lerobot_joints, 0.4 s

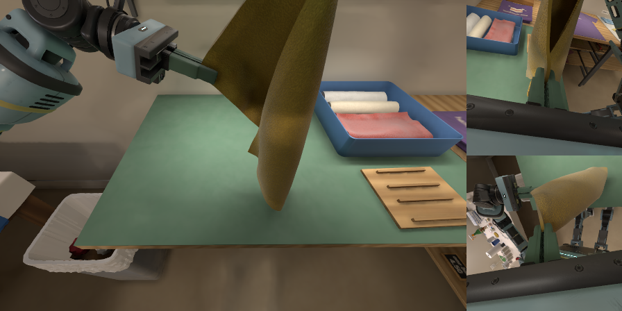R joints 158 24 -70 60 128 -108 62, 491 -106 484, 0 53 -85, -2 -85 -53, 2. L joints 114 38 -57 96 131 -63 -42, 513 38 292, -12 -94 -33, -99 12 1, 3. Torso joints 315. Base. Head 0 48. Camera 221 0 414, 67 0 -74, 0 -100 0
{"right_j1.pos": 158.4, "right_j2.pos": 23.8, "right_j3.pos": -69.7, "right_j4.pos": 60.3, "right_j5.pos": 128.4, "right_j6.pos": -107.7, "right_j7.pos": 61.9, "right_grip.pos": 2, "left_j1.pos": 113.6, "left_j2.pos": 38.2, "left_j3.pos": -56.7, "left_j4.pos": 96.4, "left_j5.pos": 130.7, "left_j6.pos": -62.6, "left_j7.pos": -41.6, "left_grip.pos": 3, "t1.pos": 315.2, "forward.pos": 0.0, "left.pos": 0.0, "turn_left.pos": 0.0, "pan.pos": 0.0, "tilt.pos": 47.9}

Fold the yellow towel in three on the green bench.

{"right_j1.pos": 157.5, "right_j2.pos": 24.5, "right_j3.pos": -68.1, "right_j4.pos": 62.3, "right_j5.pos": 127.8, "right_j6.pos": -107.8, "right_j7.pos": 48.6, "right_grip.pos": 1, "left_j1.pos": 118.5, "left_j2.pos": 40.5, "left_j3.pos": -57.3, "left_j4.pos": 97.2, "left_j5.pos": 129.3, "left_j6.pos": -67.0, "left_j7.pos": -37.0, "left_grip.pos": 4, "t1.pos": 316.0, "forward.pos": 0.1, "left.pos": -0.2, "turn_left.pos": 0.0, "pan.pos": 0.0, "tilt.pos": 47.9}
